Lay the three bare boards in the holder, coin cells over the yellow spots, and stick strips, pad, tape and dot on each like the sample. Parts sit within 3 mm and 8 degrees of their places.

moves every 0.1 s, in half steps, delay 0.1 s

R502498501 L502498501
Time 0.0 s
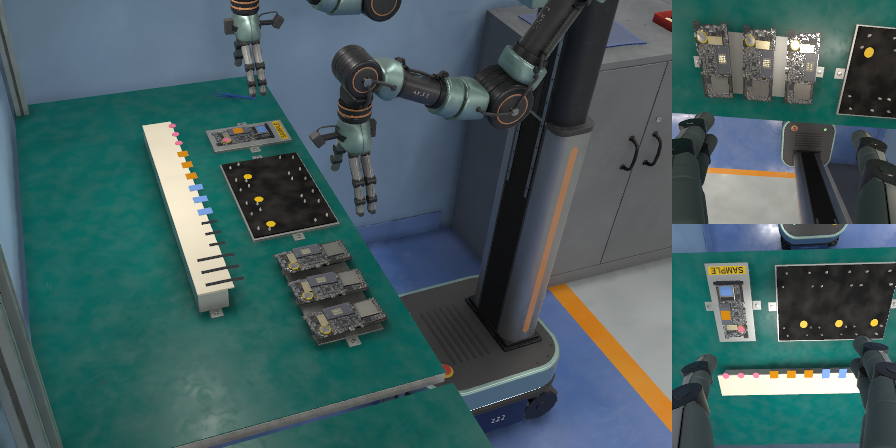C538 R459692628500600500538500408126t500425646i512574647m488574647e530655659 L516701538500600500462500592126t500575645i512426647m488426647e586667567

B501503503
B503511511
B507523522
B510535534
B512545543
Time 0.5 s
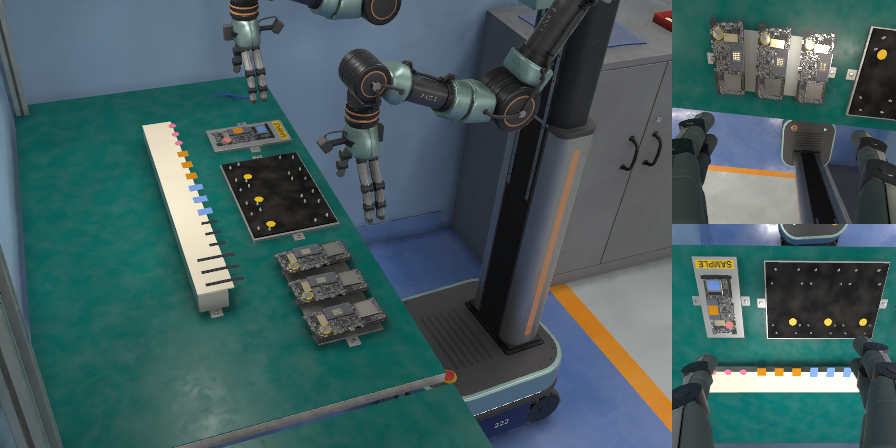C538 R460692617500600499542499409126t500425646i512574647m488574647e529655652 L521701530500600499458501591126t500575645i512426647m488426647e589667562

B514555552
B515561557
B516565562
B516567565
B515565563
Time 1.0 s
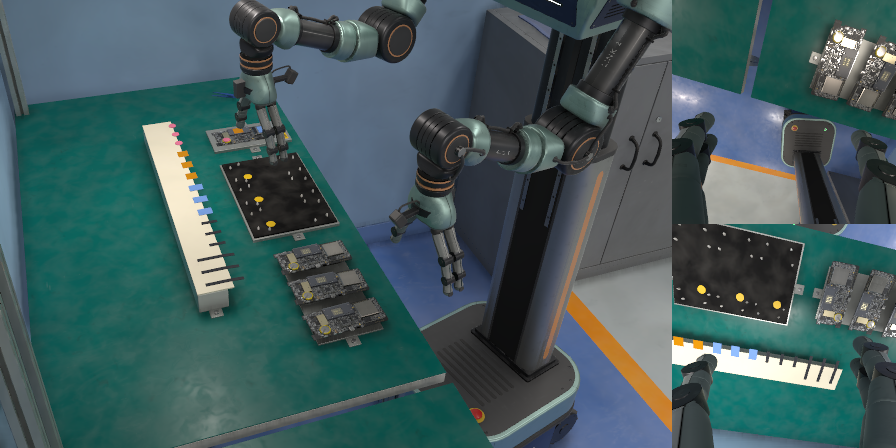C538 R474692554500600500559500419126t500425646i512574647m488574647e534655607 L550701481500600500441500581126t500575645i512426647m488426647e609667529

B514562561
B514559558
B513551550
B511543542
B509532532
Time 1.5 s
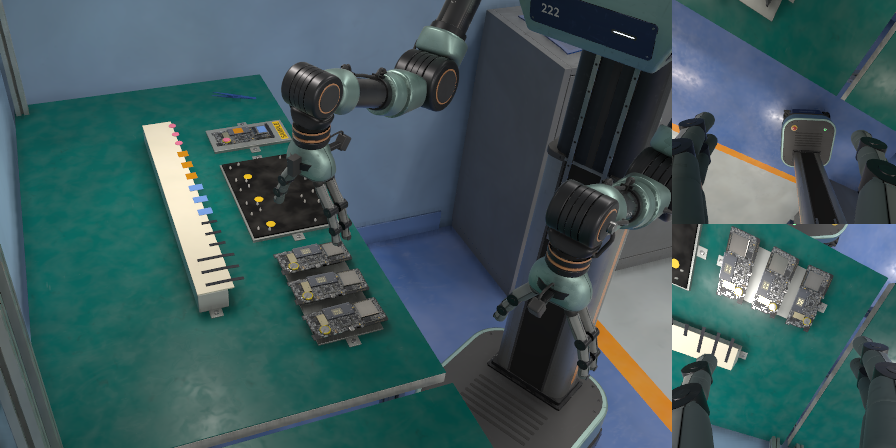C538 R501691497500600501574501433126t500425646i512574647m488574647e548655559 L590702440500600501426499567126t500575645i512426647m488426647e639667499

B506521521
B503509509
hold
hold
hold
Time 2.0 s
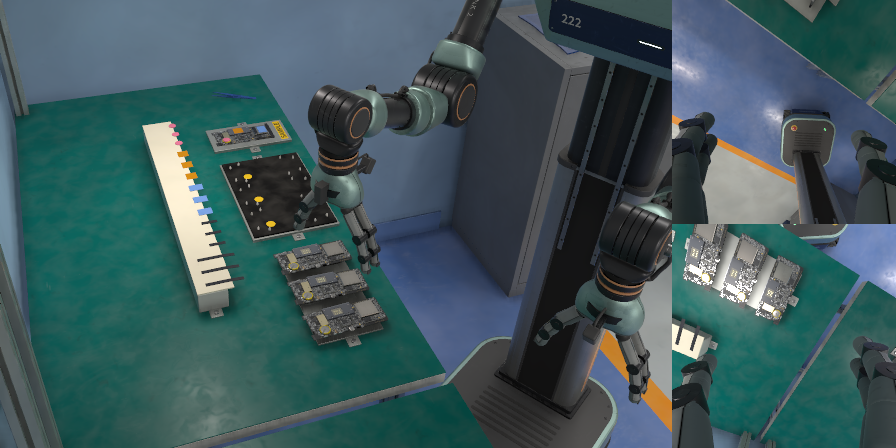C538 R508692484500600500578500437126t500425646i512574647m488574647e555656545 L601701432500600500422500563126t500575645i512426647m488426647e649667491

hold
hold
hold
hold
hold
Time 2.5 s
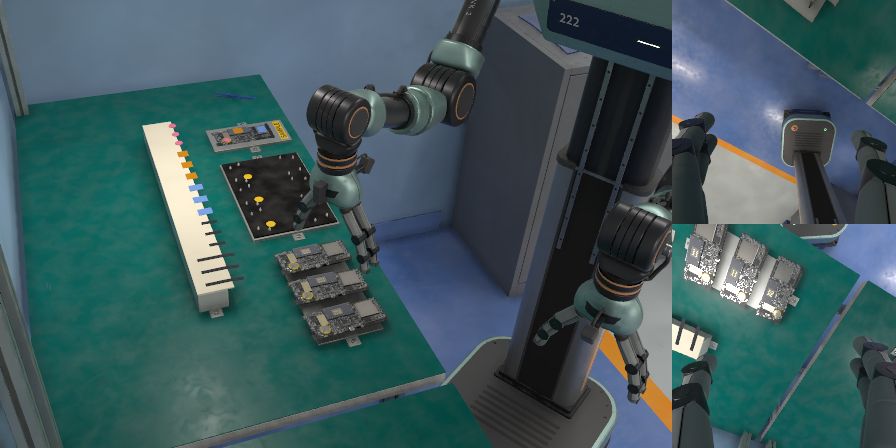C538 R508692484500600500578500437126t500425646i512574647m488574647e555655545 L601701432500600500422500563126t500575645i512426647m488426647e649667491

hold
hold
R503508505500526500500t500507500i500493500m500493500
R506518509500554500500t500512500i500488500m500488500
R509526512500570500500t500511500i500489500m500489500
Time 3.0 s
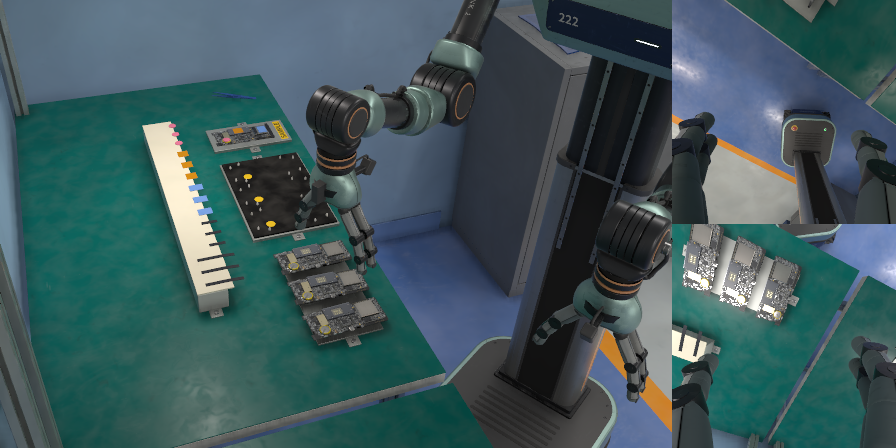C538 R508693485500600500570500428124t500429646i512570647m488570647e555656545 L601701432500600500422500563126t500575645i512426647m488426647e649667491

R507528513500572500500t500509499i500490499m500490499
R507530513500576500500t500507500i500489500m500489500
R507528513500576500500t500506500i500489500m500489500
R507528513500576500500t500506500i500488500m500488500
R507526513500576500500t500506500i500496500m500496500
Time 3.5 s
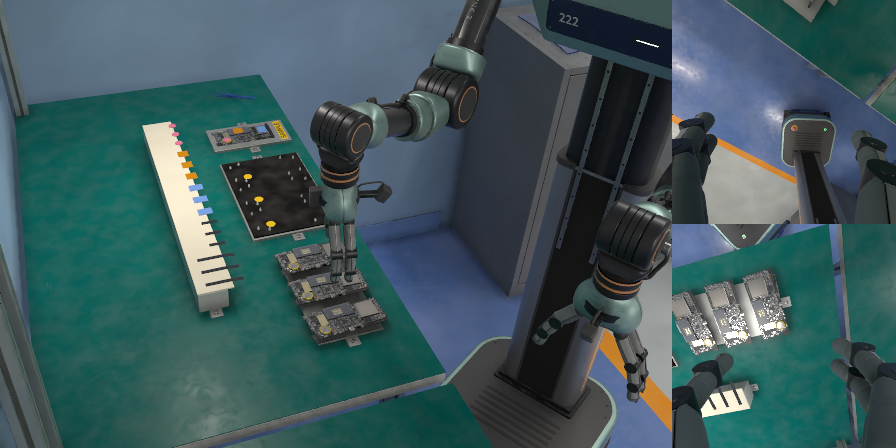C538 R510701487501600500511500401093t500442646i512552647m488552647e557659548 L601701432500600500422500563126t500575645i512426647m488426647e649667491

R507526513500574500500t500507500i500496500m500496500
R509528512500576500500t500508500i500497500m500497500
R507528513500576500500t500498500i500498500m500498500
R507528513500576500500t500501500i500494500m500494500
R507528513500576500500t500503500i500498500m500498500
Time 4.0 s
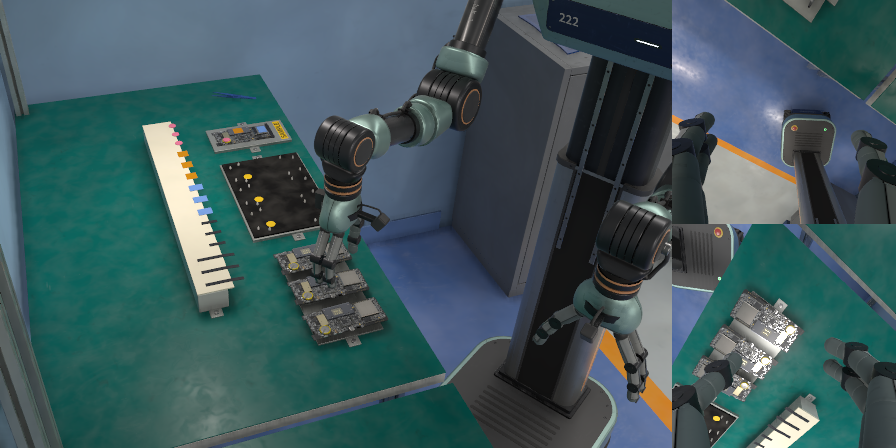C538 R511708490501600500447501415081t500449646i512547647m488547647e559662552 L601701432500600500422500563126t500575645i512426647m488426647e649667491

R509528510500578502500i500499500m500499500
R509528510500576502500t500503500i500499500m500499500
R507528511500574500500t500505500i500496500m500496500
R507528513500576500500t500500499i500499500m500499500
R507528513498578500500t500501500i500502500m500502500
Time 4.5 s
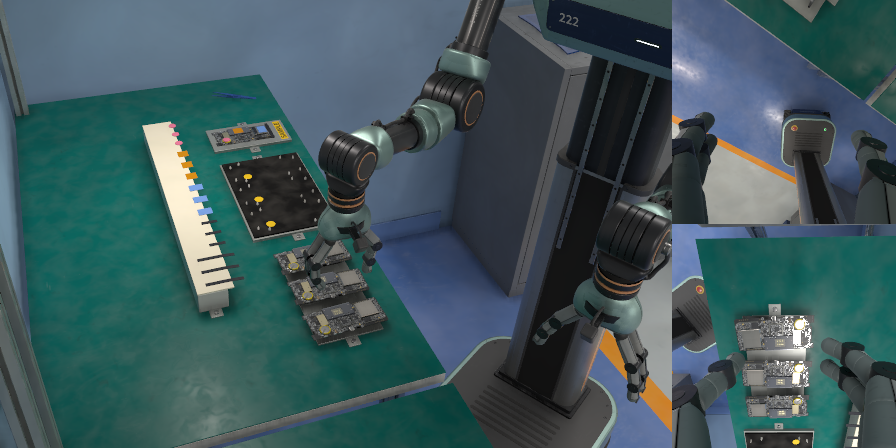C538 R513716492501600501406501467072t500454646i512543647m488543647e561664555 L601701432500600500422500563126t500575645i512426647m488426647e649667491

R507528511498576500500i500503500m500503500
R505528511500576500500
R506528509500576500500
R506528509500576500500
R506528509500576500500
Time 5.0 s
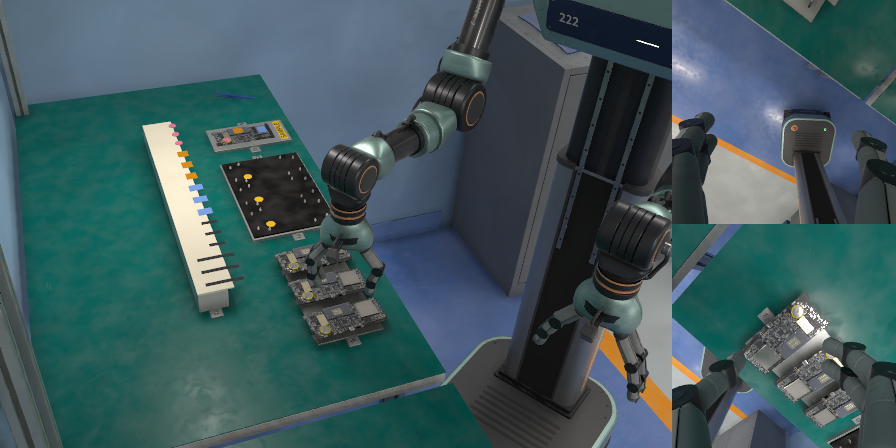C538 R514724495500600500406500534074t500454646i512545647m488545647e563666558 L601701432500600500422500563126t500575645i512426647m488426647e649667491

R506530509500576500500
R507530511500576500500
R504530509500572502500
R504536509500562500500
R505540505500546500500
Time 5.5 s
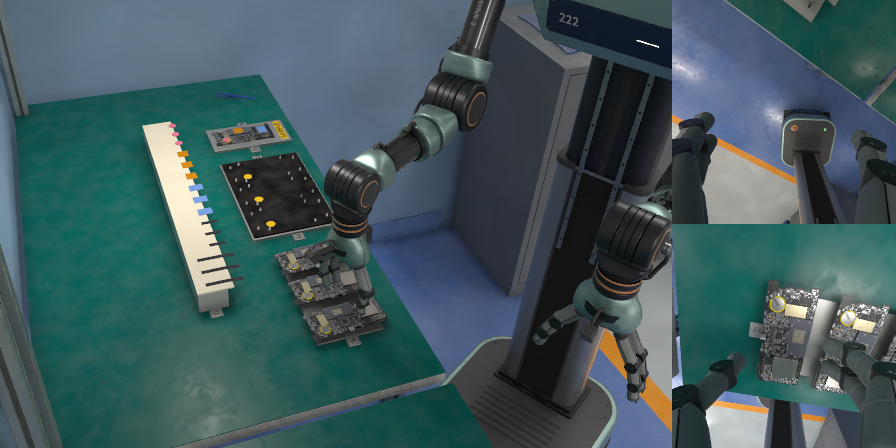C538 R515732497500600500446500584074t500454646i512545647m488545647e564667560 L601701432500600500422500563126t500575645i512426647m488426647e649667491

R503538505500526500500
R503528503
R500514502
hold
R500498502
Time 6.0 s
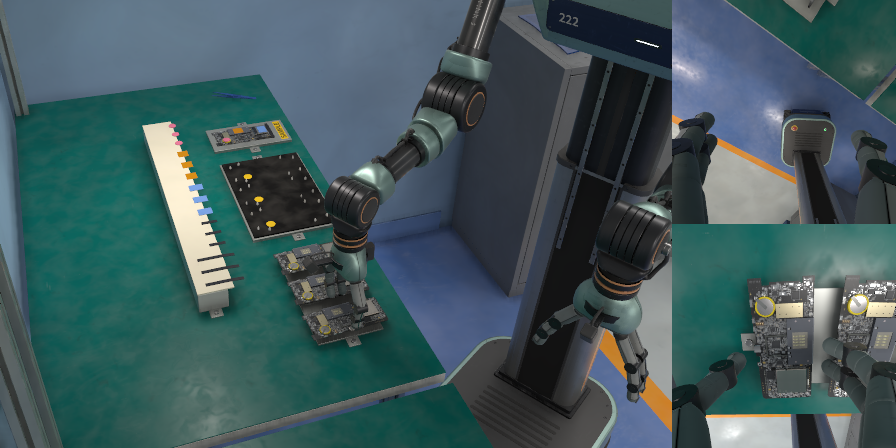C538 R516740497501600500461500592074t500454646i512545647m488545647e563667560 L601701432500600500422500563126t500575645i512426647m488426647e649667491

hold
hold
hold
R502496501
hold
R502496501
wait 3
R500510502498502500500
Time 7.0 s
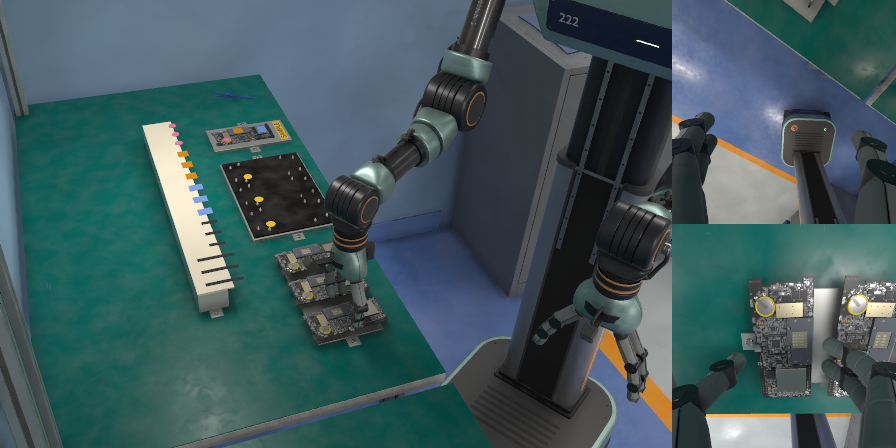C538 R516740497500600500460500592074t500454646i512545647m488545647e564667560 L601701432500600500422500563126t500575645i512426647m488426647e649667491

R499522502
R499524502
R499518502
R500514502
R502510501
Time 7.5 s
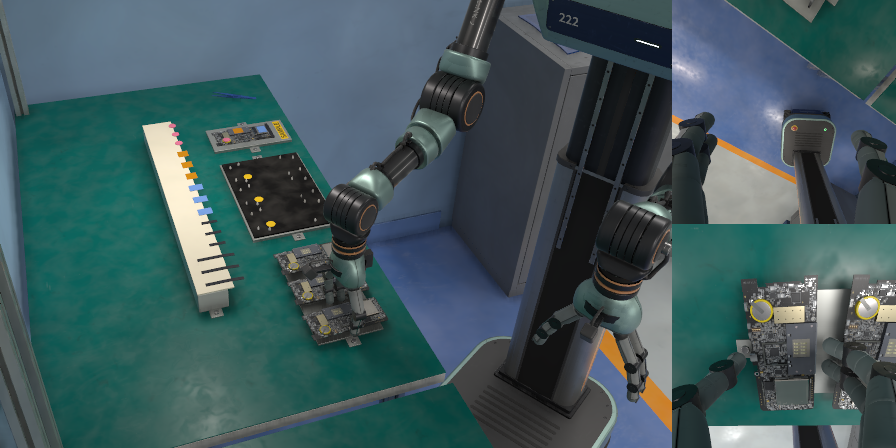C538 R515745497500600500461500592074t500454646i512545647m488545647e563666559 L601701432500600500422500563126t500575645i512426647m488426647e649667491

R502504501
R502502501
hold
hold
R500498502t500504500i500496500m500496500
Ri500495500m500495500
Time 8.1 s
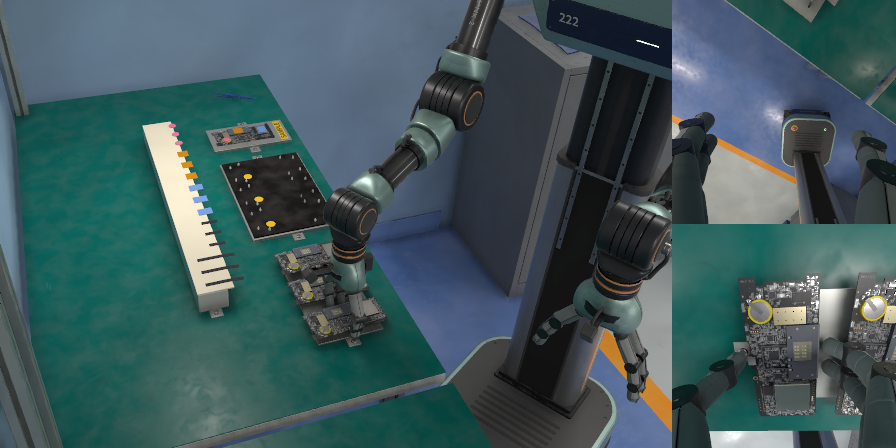C538 R515746497500600500461501592074t500454646i512545647m488545647e562666559 L601701432500600500422500563126t500575645i512426647m488426647e649667491

Rt500504500
Rt500504500i500495500m500495500
Rt500504500i500495500m500495500
Rt500500499i500500499m500499500
Rt500503499i500498499m500498499
Rt500507499i500496499m500496499
hold
Rt500508500i500495500m500495500
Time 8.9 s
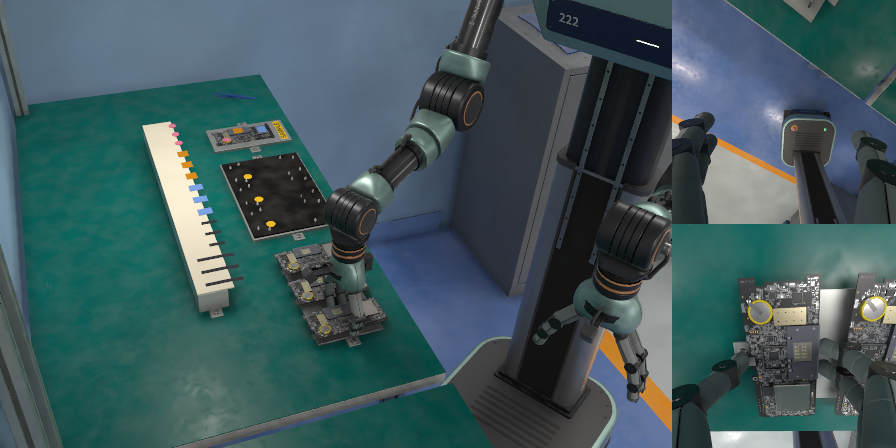C538 R515746497500600500461501592064t500459645i512540646m488539646e562666559 L601701432500600500422500563126t500575645i512426647m488426647e649667491

Ri500494500m500494500
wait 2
R501484504t500507499
R499470511
R490466535
R479470565
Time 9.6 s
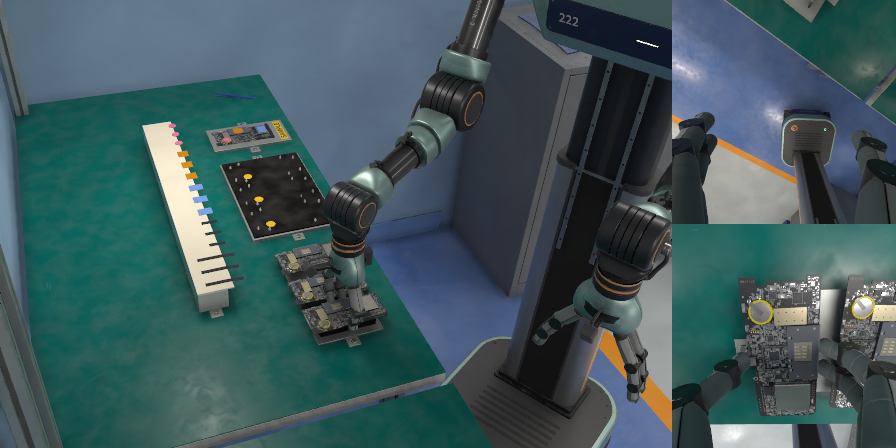C538 R515743499500600499461501592063t500459646i512539646m488539647e563667560 L601701432500600500422500563126t500575645i512426647m488426647e649667491

R470482592502502500500
R462490611
R461498613
R459498616
R460498611500502500500
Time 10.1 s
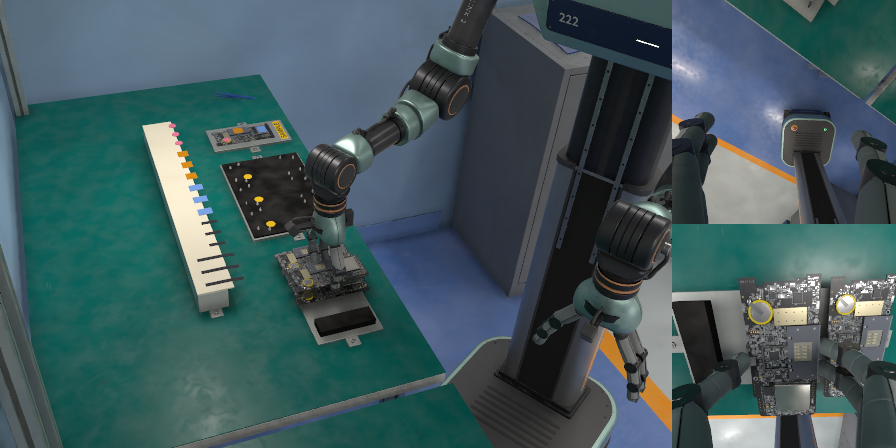C538 R506740524500600500462500593063t500459645i512539646m488539647e559671580 L601701432500600500422500563126t500575645i512426647m488426647e649667491

R462498611
R462498613
R461498613
R461498613500502500500
R463498608
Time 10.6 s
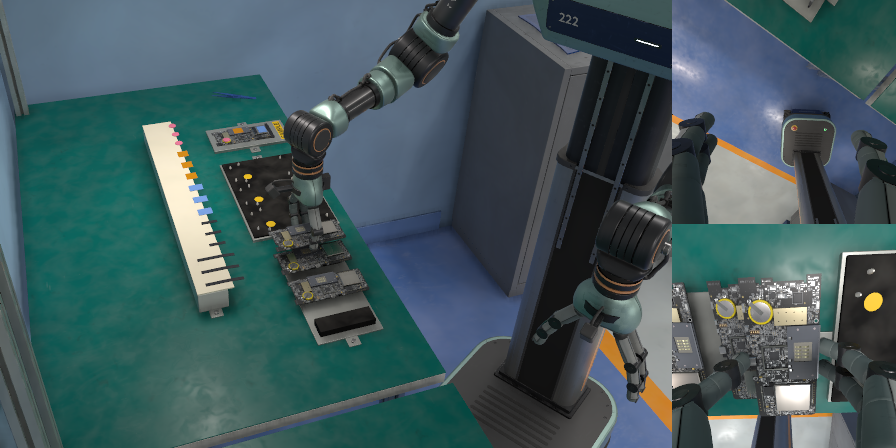C538 R495740552500600500463500593063t500459645i512539646m488539647e551667606 L601701432500600500422500563126t500575645i512426647m488426647e649667491

R467498599
R471500588
R476508570500502502500
R484516551
R492520527
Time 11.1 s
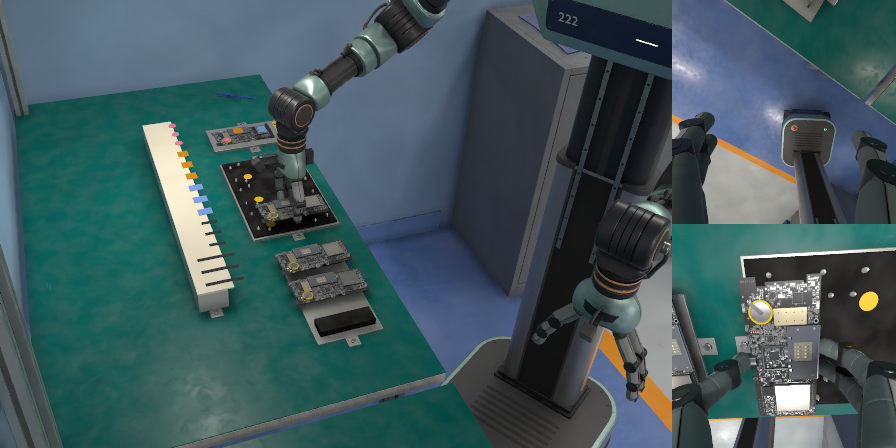C538 R486741575500600500464500593063t500459645i512539646m488539647e543657624 L600701433500600500422500563126t500575645i512426647m488426647e649667491

R499518511
R502510501
hold
R504498499
hold
hold
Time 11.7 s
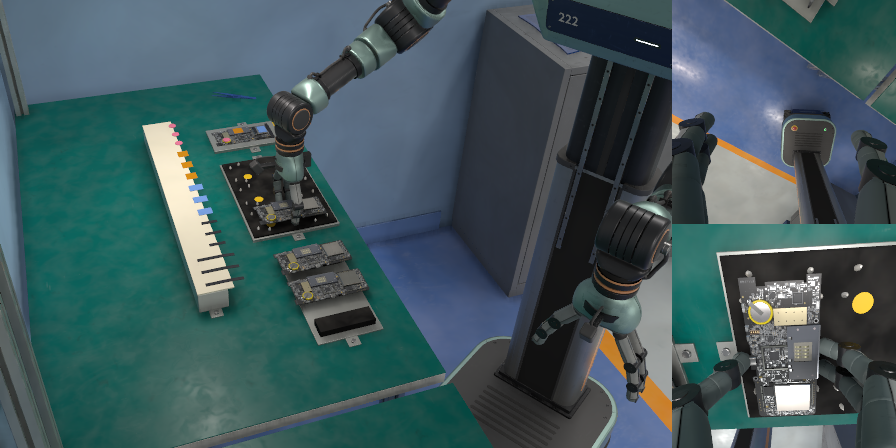C538 R485745577500600500465500594063t500459645i512539646m488539647e544657624 L600701432500600500422500563126t500575645i512426647m488426647e649667491

hold
hold
R504496499
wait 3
R500498502
R499500502
R498502500
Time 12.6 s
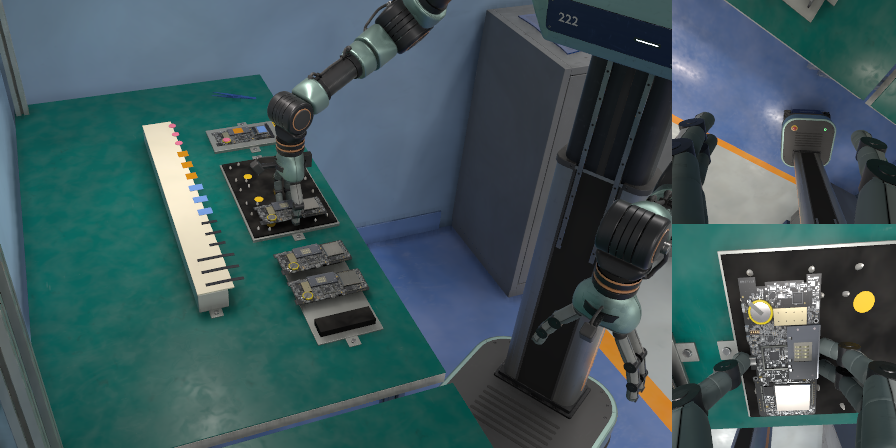C538 R486745577500600500465500594063t500459645i512539646m488539647e544657624 L600701432500600500422500563126t500575645i512426647m488426647e649667491

R502502500
R502502500
R502502500
R502500500
Rt500505500i500496500m500496500
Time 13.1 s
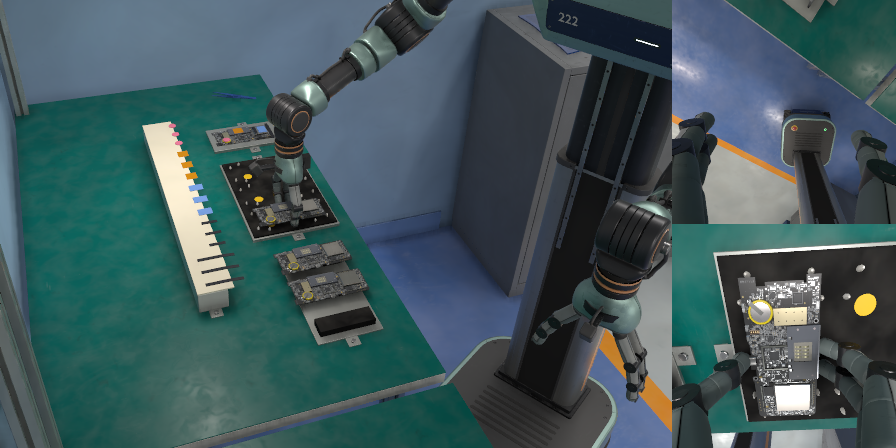C538 R485746577500600500465500593063t500459645i512539646m488539647e544657623 L600701432500600500422500563126t500575645i512426647m488426647e649667491

Rt500502500i500499500m500499500
R502498501t500499500i500501500m500501500
Rt500498500i500502500m500502500
Rt500497500i500503500m500504500
Rt500497500i500503500
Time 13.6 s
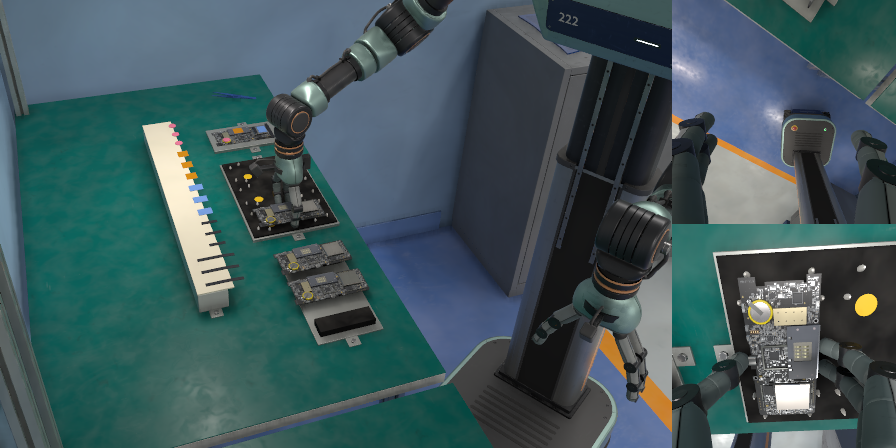C538 R485746577500600500465500594067t500457646i512541647m488540647e544657622 L600701432500600500422500563126t500575645i512426647m488426647e649667491

Rt500498500
Rm500502500
Rm500502500
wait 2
R505480497t500499500i500502500m500502500
R509464485m500502500
R520462450
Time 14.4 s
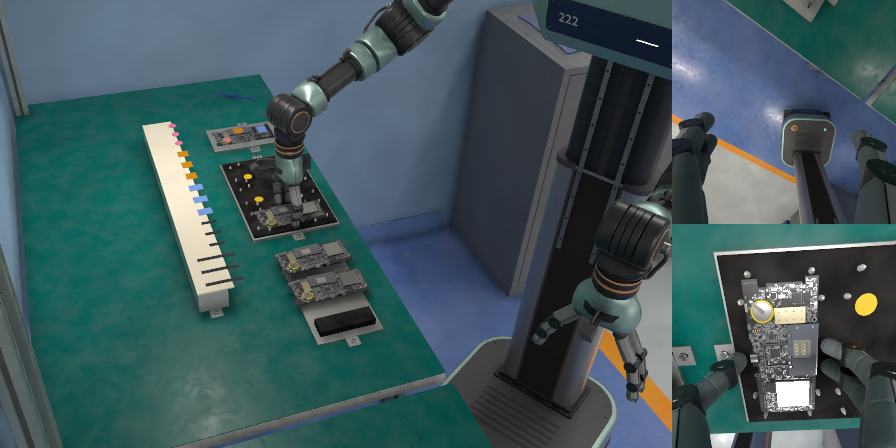C538 R485745577500600500465500594072t500455646i512543647m488544647e544657623 L600701432500600500422500563126t500575645i512426647m488426647e649667491

R536472413m500501500
R545482385500502498500m500499500
R548490379
R549494376500502500500
R549496376
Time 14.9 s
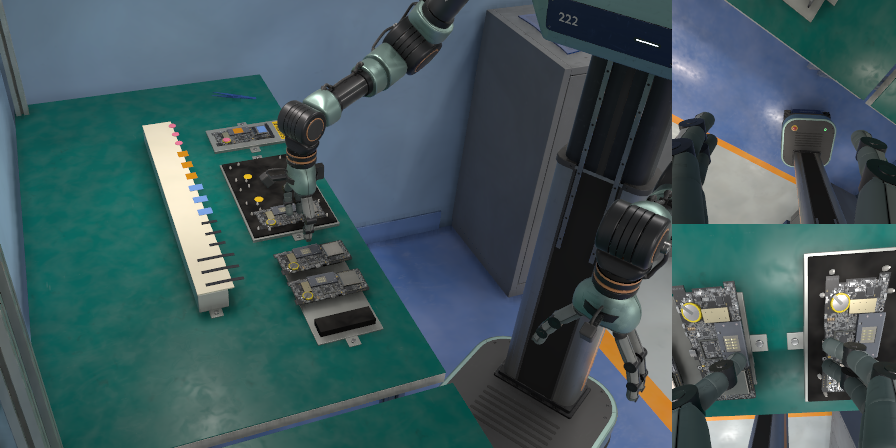C538 R494739555500600500465500594074t500454646i512545647m488545647e549665611 L601701432500600500422500563126t500575645i512426647m488426647e649667491

R546496381
R544496390
R540498403500502500500
R532504422
R519510454
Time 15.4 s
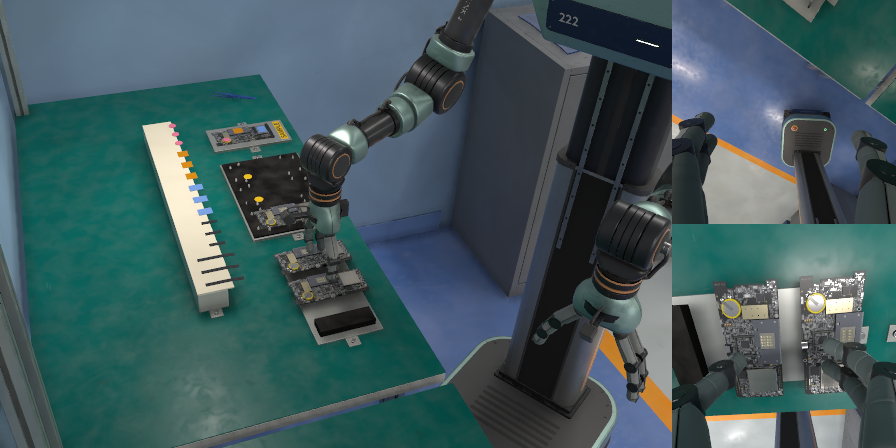C538 R505739525500600500466500594074t500454646i512545647m488545647e558671584 L601701432500600500422500563126t500575645i512426647m488426647e649667491

R511514477
R505510495498500500500
hold
hold
hold
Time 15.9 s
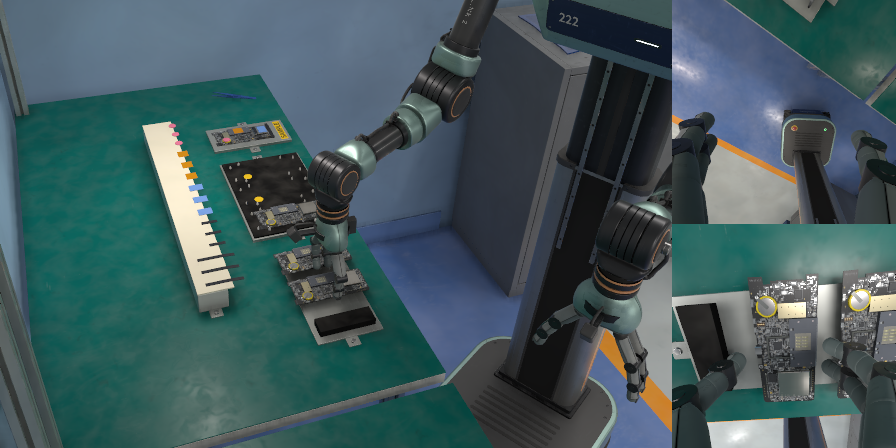C538 R508741518500600500467500594074t500454646i512545647m488545647e560671578 L601701432500600500422500563126t500575645i512426647m488426647e649667491

hold
hold
R500500502
R499500504
hold
hold
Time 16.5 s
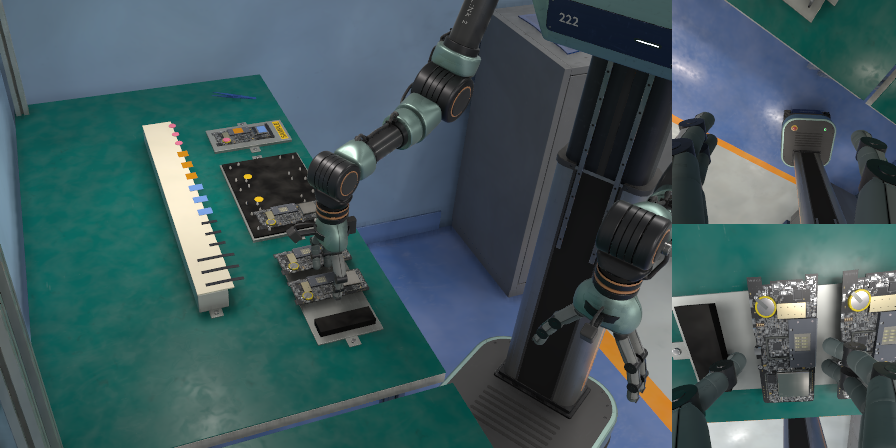C538 R508742519500600500467500594074t500454646i512545647m488545647e560671578 L601701432500600500422500563126t500575645i512426647m488426647e649667491

hold
R500508500
R500516500
R500518502
R500514502
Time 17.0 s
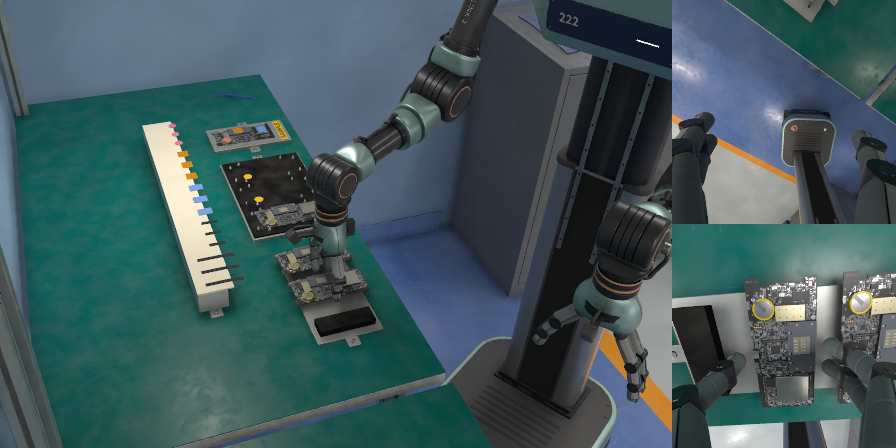C538 R507743519500600500467500594074t500454646i512545647m488545647e560671577 L601701432500600500422500563126t500575645i512426647m488426647e649667491

R500510502
R502506501
R502502501
hold
Rt500504500i500496500m500496500
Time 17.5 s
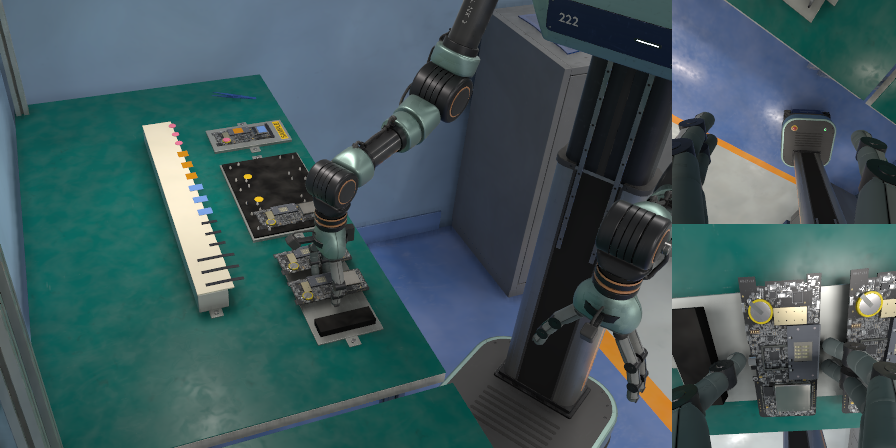C538 R507746519500600500467500594074t500454646i512545647m488545647e560671577 L601701432500600500422500563126t500575645i512426647m488426647e649667491

Rt500505500i500495500m500495500
Ri500495500m500495500
Rt500505500i500495500m500495500
Rt500500499i500495500m500495500
Rt500501500i500499500m500499500
Rt500505500i500497500m500497500
Rt500509499i500497499m500497499
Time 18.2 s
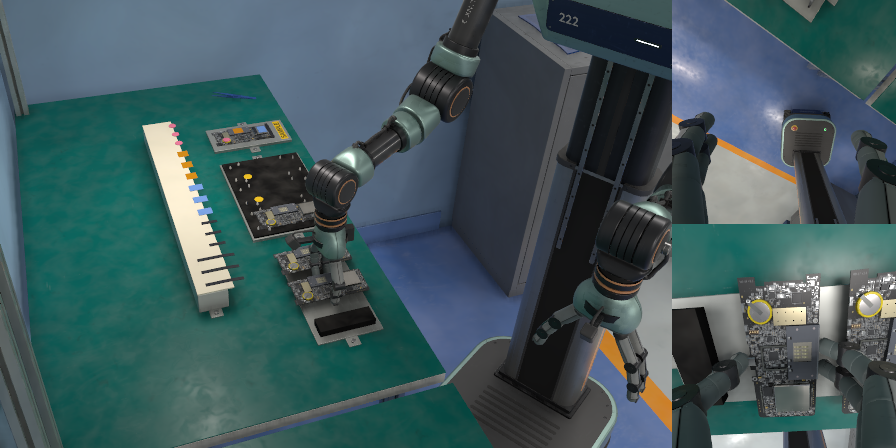C538 R507746519500600500467500594065t500457645i512540647m488539647e560671577 L601701432500600500422500563126t500575645i512426647m488426647e649667491

Rt500508499m500496499
Rt500508499i500495499m500495499
Ri500494500m500494500
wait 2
R500484502
R498470509
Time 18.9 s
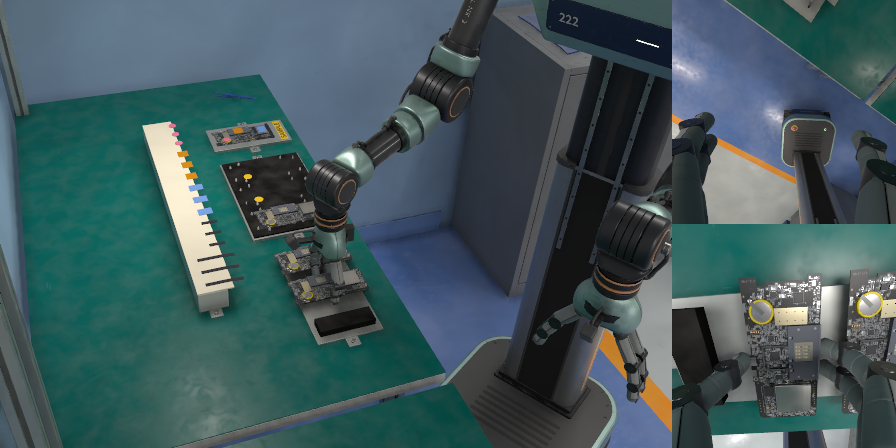C538 R507746519500600500467500594063t500460645i512540647m488540647e560671577 L601701432500600500422500563126t500575645i512426647m488426647e649667491

R490464535
R479466565
R468480593
R461492609500498500500
R461498613
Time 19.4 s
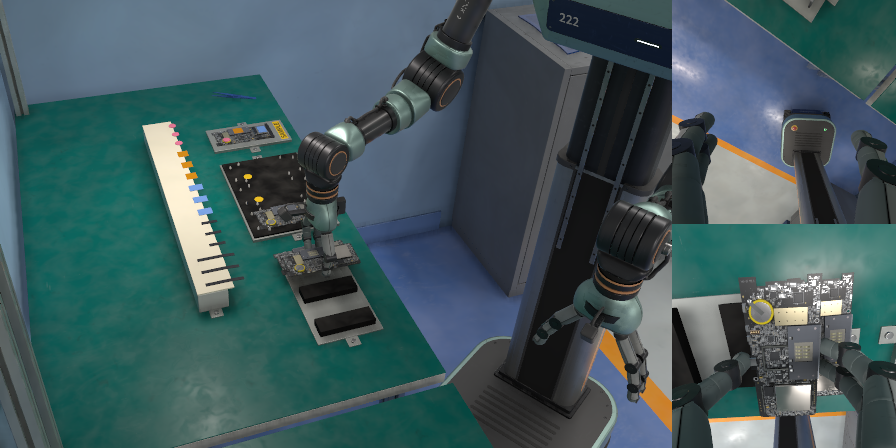C538 R502739533500600500467500594063t500459645i512540647m488540647e557671589 L601701432500600500422500563126t500575645i512426647m488426647e649667491

R461498613
R459498616
R461498613
R459496616502498500500
R461496613
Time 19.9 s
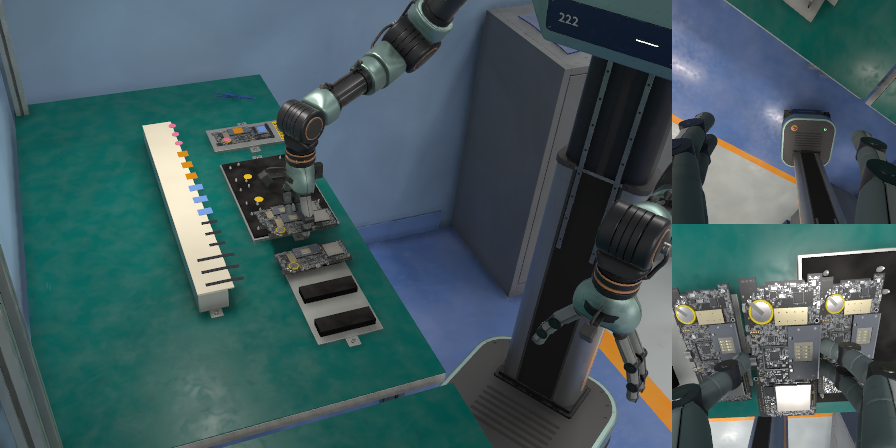C538 R491739562500600500466500594063t500459645i512540647m488540647e547663614 L601701432500600500422500563126t500575645i512426647m488426647e649667491

R461498613500498500500
R463498608
R466498603
R469500590
R478508569
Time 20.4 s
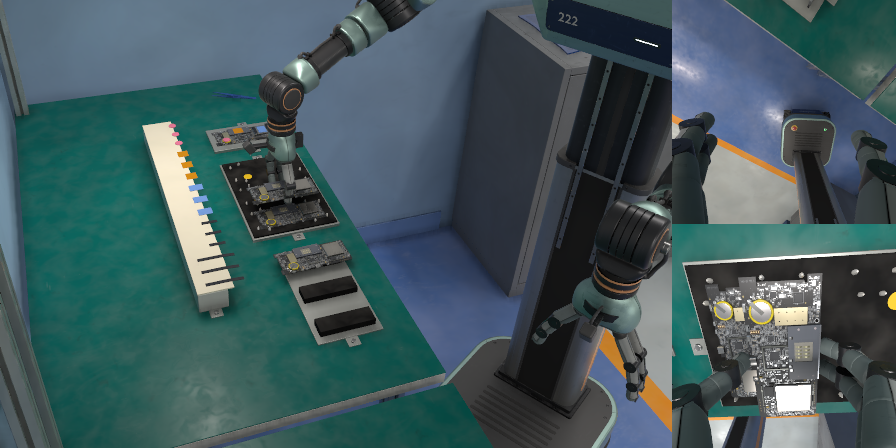C538 R480740590500600500465500594063t500459645i512540647m488540647e539648632 L600701433500600500422500563126t500575645i512426647m488426647e649667491

R486516551
R493518529
R498516509
R502510501
hold
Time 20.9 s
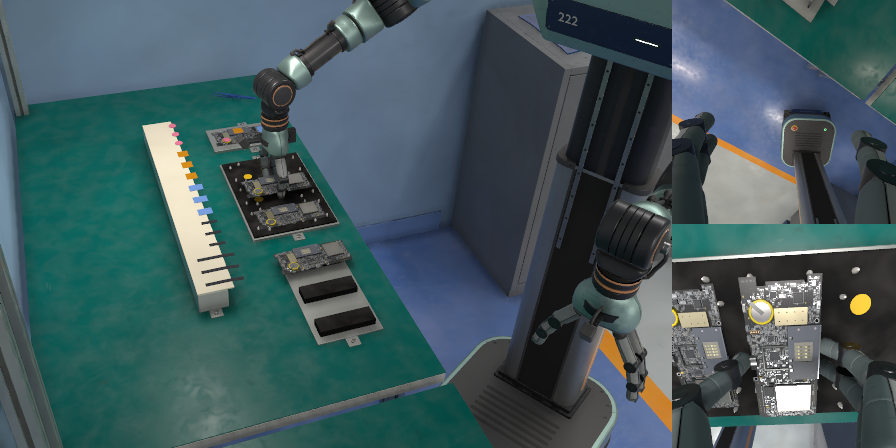C538 R477744599500600500465500594063t500459645i512540647m488540647e538646633 L600701432500600500422500563126t500575645i512426647m488426647e649667491

hold
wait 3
R504496499
hold
hold
hold
